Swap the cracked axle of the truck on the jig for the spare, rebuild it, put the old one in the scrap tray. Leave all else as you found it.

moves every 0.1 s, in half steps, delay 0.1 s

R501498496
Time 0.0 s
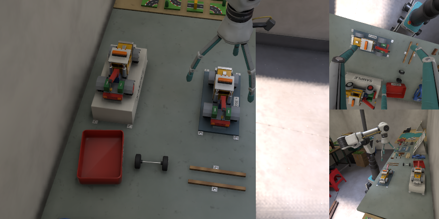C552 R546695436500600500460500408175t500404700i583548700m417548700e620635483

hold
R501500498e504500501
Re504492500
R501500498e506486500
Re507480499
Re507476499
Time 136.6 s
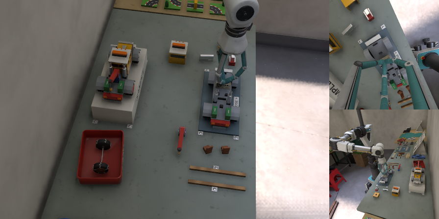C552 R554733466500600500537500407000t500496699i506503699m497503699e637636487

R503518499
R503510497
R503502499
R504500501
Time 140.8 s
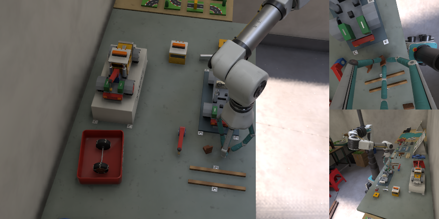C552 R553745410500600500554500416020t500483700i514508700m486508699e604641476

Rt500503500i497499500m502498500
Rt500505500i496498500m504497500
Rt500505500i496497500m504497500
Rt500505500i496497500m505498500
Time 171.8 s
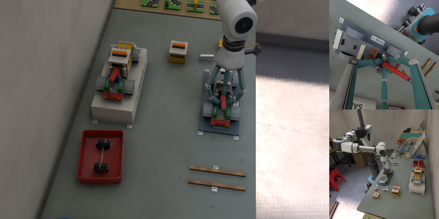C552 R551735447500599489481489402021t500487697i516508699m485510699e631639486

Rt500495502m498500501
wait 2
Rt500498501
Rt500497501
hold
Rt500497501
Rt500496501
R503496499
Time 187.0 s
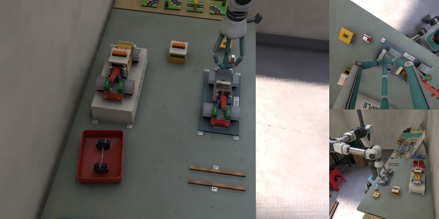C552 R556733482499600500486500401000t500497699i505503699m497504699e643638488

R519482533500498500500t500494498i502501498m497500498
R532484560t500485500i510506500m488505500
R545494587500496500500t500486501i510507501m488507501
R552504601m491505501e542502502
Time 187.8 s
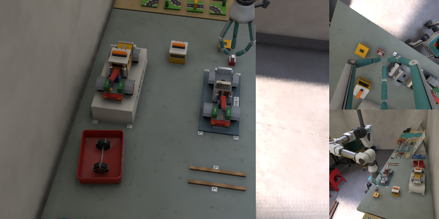C552 R565733500500600500488500401025t500481699i516510699m484510699e651638488

R507520509
hold
hold
hold
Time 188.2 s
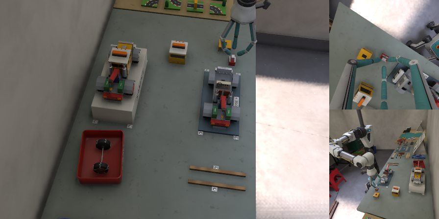C552 R567737504500600500488500401024t500482699i516509699m484509699e652639488

hold
R501504496
R501512498
R501522498
R501530498500498500500
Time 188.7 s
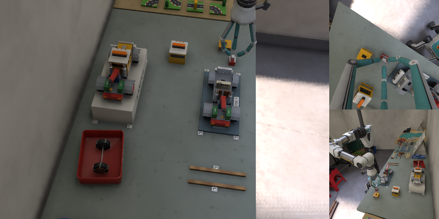C552 R567738504500600500488500401024t500482699i516509699m484509699e652640488

R501528498
R503522497
R503512497500500500500
hold
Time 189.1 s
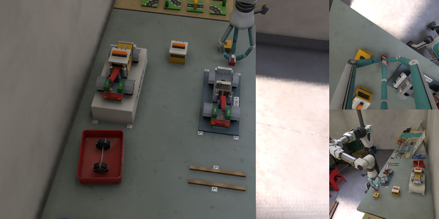C552 R567743504500600500489500401024t500482699i516509699m484509699e651641488

hold
Rt500502500i498499500m502499500
Rt500504500i496498500m504498500
Rt500504500i496498500m504498500
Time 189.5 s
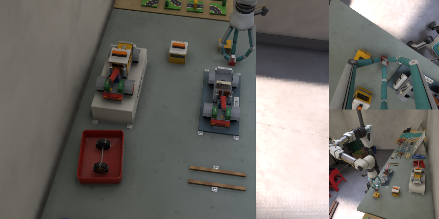C552 R567744504500600500489500401023t500483699i516509699m484509699e651641488

Rt500504500i496497500m504498500
Rt500504500i496497500m504498500
Rt500505500i496497500m504498500
Rt500502499i496498498m504498498
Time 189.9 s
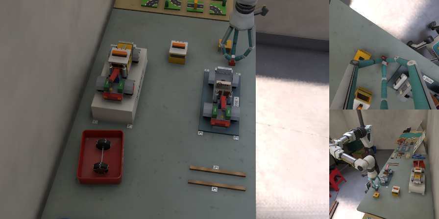C552 R567744504500600500489500401014t500487700i511506700m488507700e651641488

Rt500505497i491496496m509495496
Rt500509496i486493494m514492494
hold
hold
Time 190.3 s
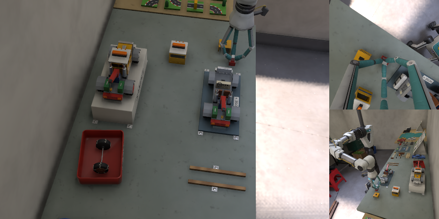C552 R567744504500600500489500401010t500489698i510505699m490506699e651641488

hold
R499482497
R500464496
R499430493
R496402483
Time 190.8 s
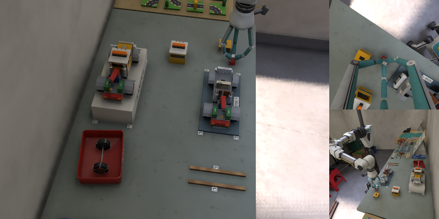C552 R567742504500600500489500401010t500490698i510505699m490506699e651641488

R488382465500502500500
R479382440
R466406409e480472501
R458438386499502497500i486494495m514493495e464478498
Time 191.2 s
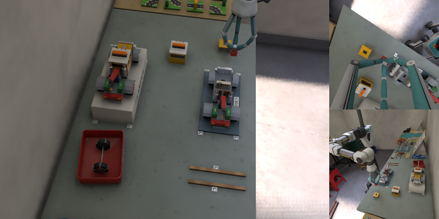C552 R565727500499600500488500401010t500490698i510505699m490506699e653637488

R452478373e447486498
R453510375e445494497
R464540401500502500500e450504497
R477556435
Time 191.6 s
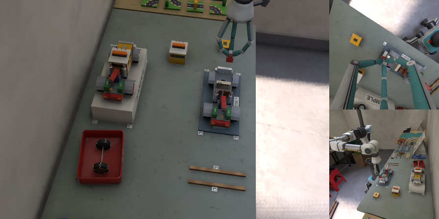C552 R558721483500600500487500401010t500490698i510505699m490506699e646634488

R491558464
R496546483
R500530494
Rt500507498i486495494m515494494
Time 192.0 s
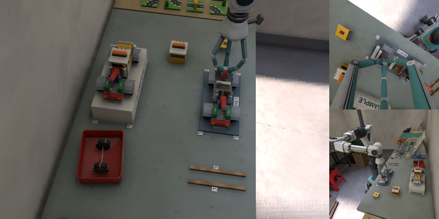C552 R555729475500600500487500401010t500490698i510505699m490506699e641636488

hold
hold
hold
R501496496
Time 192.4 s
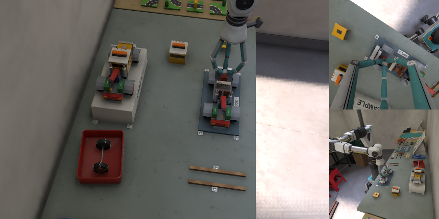C552 R555731475500600500487500401010t500490698i510506699m490506699e641637488

hold
R501498498497498501500
R502500501495498502500
R502502501494498504500
R503504499497498503500
R503506499
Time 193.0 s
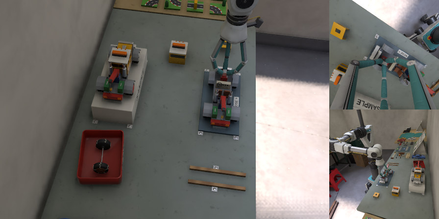C552 R555732475499600498488498401010t500490698i510506699m490506699e642637488

R501506496
R501506496
R501506496i485496495
hold
